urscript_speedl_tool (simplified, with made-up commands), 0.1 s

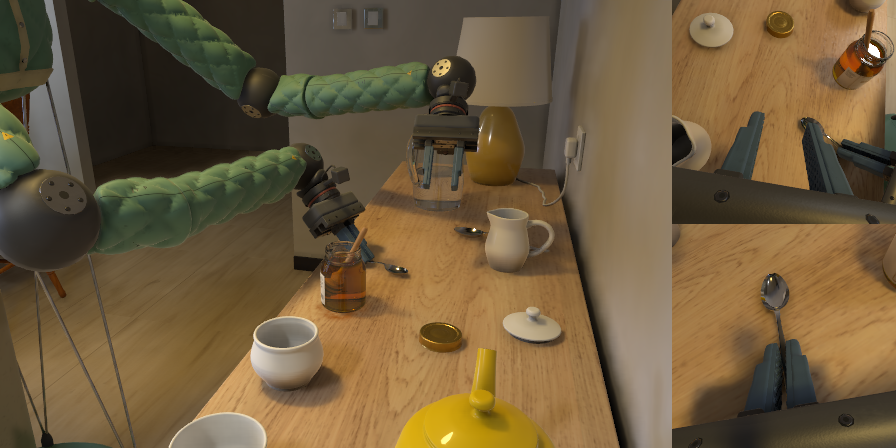R 45 403 942, 56 70 -45, -63 0 -78, 6. L 175 262 933, -17 74 -65, -97 0 25, 36. Camera 1239, 0 34 94, 100 1 0

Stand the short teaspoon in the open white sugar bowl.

right: speedl(in_tool([0.099, 0.016, -0.086, 0.10, -0.03, 0.16]), a=5)
right: rq_move(255)
left: speedl(in_tool([0.000, 0.000, 0.000, 0.00, 0.00, 0.00]), a=5)
left: rq_move(172)
